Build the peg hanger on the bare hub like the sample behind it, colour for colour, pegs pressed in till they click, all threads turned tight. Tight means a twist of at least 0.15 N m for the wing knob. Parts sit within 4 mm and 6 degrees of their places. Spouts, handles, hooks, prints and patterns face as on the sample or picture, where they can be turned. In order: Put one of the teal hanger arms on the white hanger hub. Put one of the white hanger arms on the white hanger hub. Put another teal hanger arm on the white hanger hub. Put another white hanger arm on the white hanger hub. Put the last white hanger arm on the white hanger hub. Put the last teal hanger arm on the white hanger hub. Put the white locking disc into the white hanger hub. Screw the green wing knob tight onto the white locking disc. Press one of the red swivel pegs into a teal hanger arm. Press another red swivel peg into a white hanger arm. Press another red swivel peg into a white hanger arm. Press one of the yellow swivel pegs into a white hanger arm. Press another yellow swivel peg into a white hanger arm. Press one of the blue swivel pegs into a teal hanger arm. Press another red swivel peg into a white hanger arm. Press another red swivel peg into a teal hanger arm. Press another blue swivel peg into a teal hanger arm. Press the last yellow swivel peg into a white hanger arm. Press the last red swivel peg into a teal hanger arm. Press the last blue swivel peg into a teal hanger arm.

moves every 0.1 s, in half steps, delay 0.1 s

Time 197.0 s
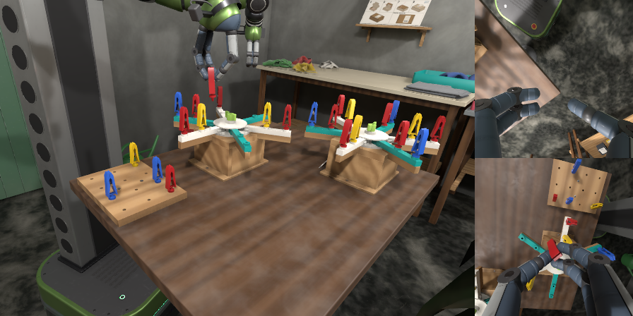C525 R493525415491600500412492547000t500491644i512513647m488502644e394476412 L516535532500600500499500600038t500528630i512473631m488474631e430476509

R583592514500472500500
R547594510500484500500
R522578505t500507498i500487495
R505552503500496498500
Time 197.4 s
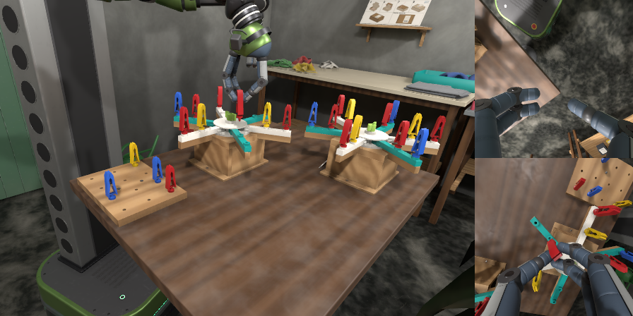C525 R506538417490599498406491533000t500491644i512513647m488502644e409474414 L516535533500600500499500600038t500528630i512473631m488474631e430475509

R500526500
hold
hold
hold
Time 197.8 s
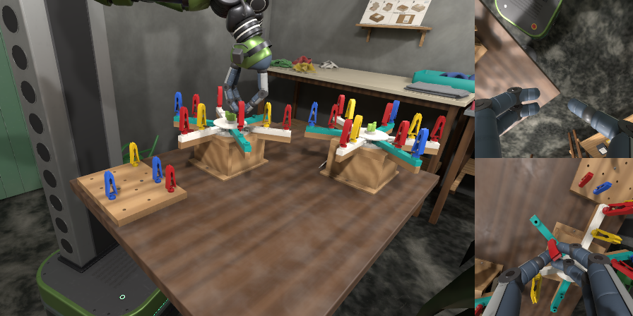C525 R507543418491600498406492532000t500491645i512513647m488502644e410474414 L516535533500600500499500600038t500528630i512473631m488474631e430475509

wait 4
R496498499
hold
hold
hold
R500502502498498502500t500507497i500486494
R503504503497496505500
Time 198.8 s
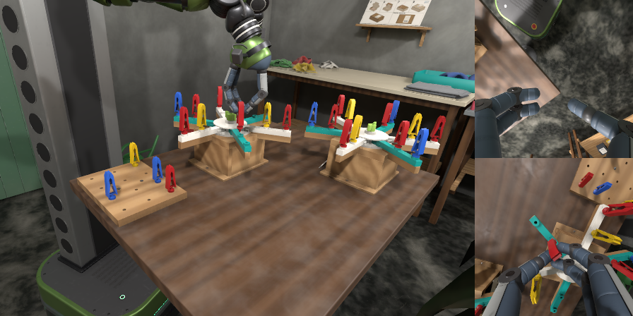C525 R506543417491600498406492532000t500491645i512513647m488502644e410474414 L516535533500600500499500600038t500528630i512473631m488474631e430475509

R505510503
R502512502
R500514500
R498512498
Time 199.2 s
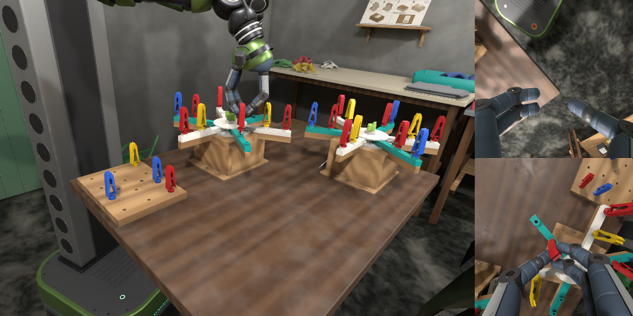C525 R507544418489599496405490531000t500491645i512513647m488502644e412474414 L516535533500600500499500600038t500528630i512473631m488474631e430475509

R498508498500500500500
R496506499
hold
hold
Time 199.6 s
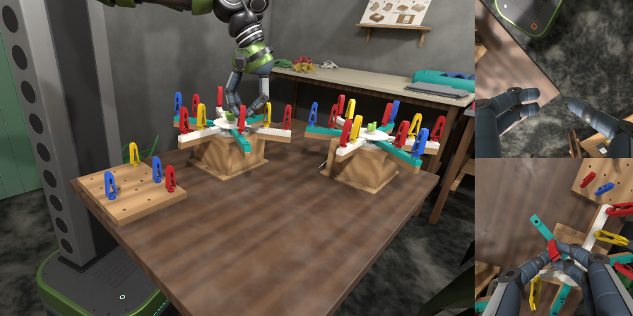C525 R507545418489599496405490531000t500491645i512513647m488502644e412473414 L515535533500600500499500600038t500528630i512473631m488474631e430475509

R498506498t500516492i500479490m500491496
R498508498t500528482i500469483m500482489
R496512499t500534475i500464478m500477485
R496516499t500533477
R494520499t500531478i500463477m500482488
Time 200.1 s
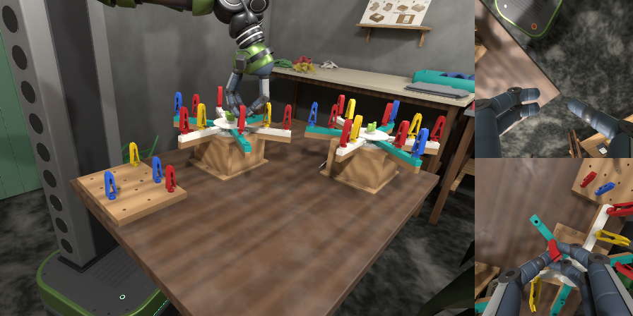C525 R507546418488599496405490531000t500493643i512513647m488496641e413473414 L516535533500600500499500600038t500528630i512473631m488474631e430475509

R494524499t500530479
R491528498
R491528498
Rt500532476i500465481
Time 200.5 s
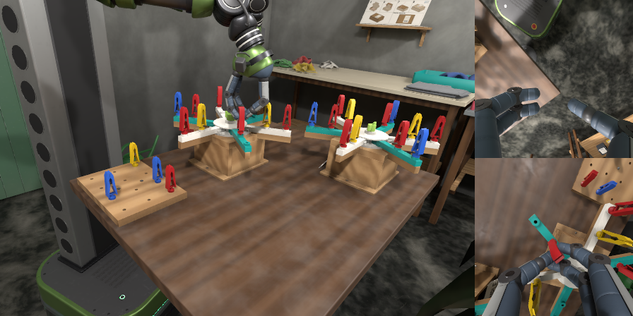C525 R507547418489599496405490531000t500494642i512514646m488495641e413473414 L515535533500600500499500600038t500528630i512473631m488474631e430475509

hold
hold
hold
hold
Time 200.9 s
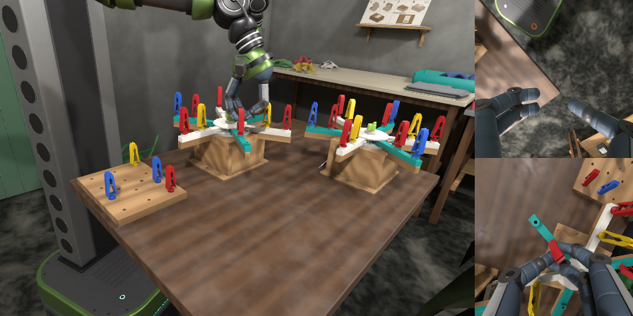C525 R507549418489599496405490531000t500496641i512515647m488495640e413473414 L515535533500600500499500600038t500528630i512473631m488474631e430475509

R496508499
R500500498
R502498498
hold
R502500498t500529479
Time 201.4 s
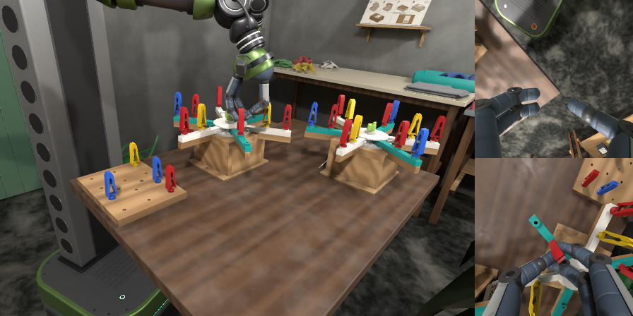C525 R508548417488599496405490531000t500496641i512515647m488494640e414473414 L516535533500600500499500600038t500528630i512473631m488474631e430476509

hold
hold
hold
R498500498t500518490i500478491m500491495
R498498498t500502499i500498499m500499499
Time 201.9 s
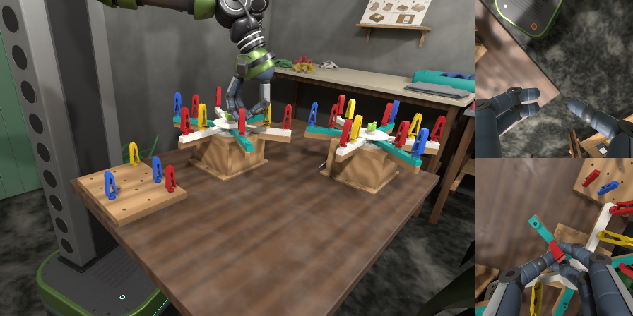C525 R508548417488599496405490531000t500496641i512515647m488494640e414473414 L516535533500600500499500600038t500528630i512473631m488474631e430476509

Rt500499500i500501500m500501500
Rt500498500i500502500m500502500
Rt500498499i500503500m500503500
R498496500t500493500i500506499m500512502
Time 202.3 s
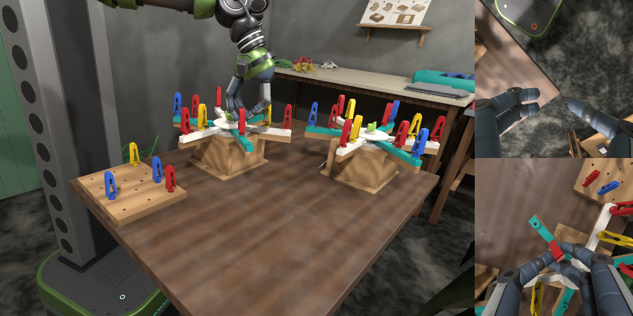C525 R508548417488599496405490531000t500493642i512518648m488496641e414473414 L516535533500600500499500600038t500528630i512473631m488474631e430476509

R496478501t500489502i500507499m500519504
R494452499t500487504i500503500m500521506
R482422492500506498500i500499500m500515504
R463406482500516498500t500495502
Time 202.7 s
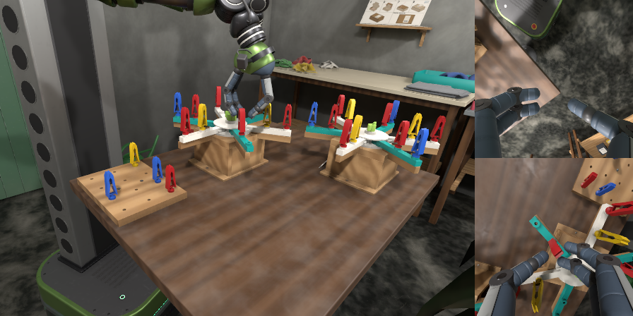C525 R508544417489599496405490531020t500482644i512524647m488514645e413473414 L516535533500600500499500600038t500528630i512473631m488474631e430475509

R431420466501528496500m500504501
R403452452501540496500m500502501
R382490440501548496500t500499500
R373516436501552496500m500501500
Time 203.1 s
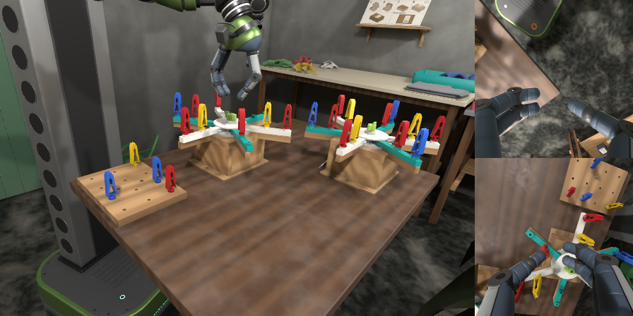C525 R498533412491600498411492544025t500479645i512522647m488520646e403475413 L516535533500600500499500600038t500528630i512473631m488474631e430475509

R369532435501554494500m500501500
R369540435499554494500
R369544435499554494500
R371546434497554495500
